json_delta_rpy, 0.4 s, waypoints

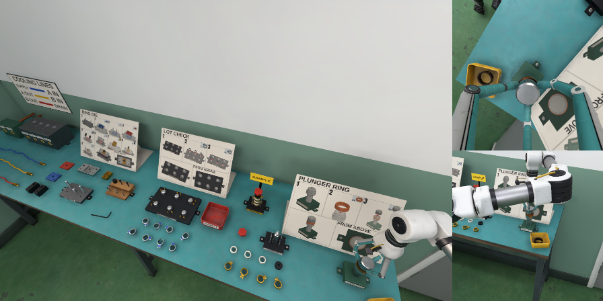R 477 -502 138, 0 0 -100, 99 -15 0, 41, tips 0 -27 198, 23 13 199, -24 14 199. Base. Camera 139 -7 1012, 72 5 -69, 6 -100 -1

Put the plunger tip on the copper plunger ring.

{"arm": {"position": {"x": -0.1, "y": -0.2, "z": -1.1}, "rotation": {"roll": 0.0, "pitch": 0.1, "yaw": -41.1}, "grip": 0.15, "thumb": {"thumb_x": 0.0, "thumb_y": 10.0, "thumb_z": -2.0}, "index": {"index_x": -16.8, "index_y": -8.7, "index_z": -5.0}, "middle": {"middle_x": 18.0, "middle_y": -8.0, "middle_z": -5.0}}, "base": {"forward": -0.1, "left": 0.0, "turn_left": 0.0}}
